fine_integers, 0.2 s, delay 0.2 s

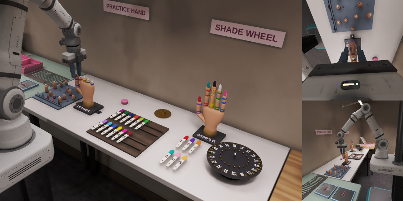R 503 137 969, 1 -1 -100, 100 1 1, 27. Base. Camera -357 -896 1558, 72 49 -49, 58 -82 4
50341,13743,96887,22046,22260,-17,2658,0,0,0

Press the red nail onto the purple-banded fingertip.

48205,17065,99606,22046,22260,-13,1358,20,0,0
